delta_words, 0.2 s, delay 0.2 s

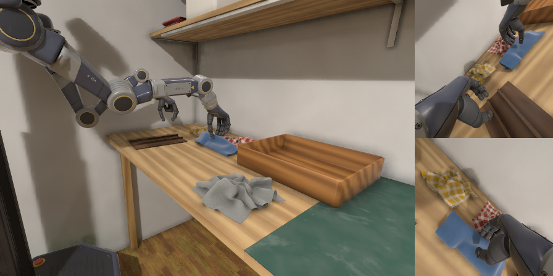R 36 242 960, -5 100 -5, 68 7 73, 26, tips 15 26 124, 21 67 125, 4 67 126, -12 68 122, -27 70 109. L -195 202 1095, 1 100 0, -94 1 -34, 30, tips 15 -24 124, 24 -69 126, 7 -69 125, -10 -40 66, -22 -39 59. Base. Camera 1070, 0 27 96, 100 -1 0

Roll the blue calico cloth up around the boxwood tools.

R up 22 near 29 tipaway 2 cw 1 tipright 1 open 4t500499500i500502500m500502500r500502500l500502500 L right 0 open 1t500500500i500500500m500500500r500500500l500500499
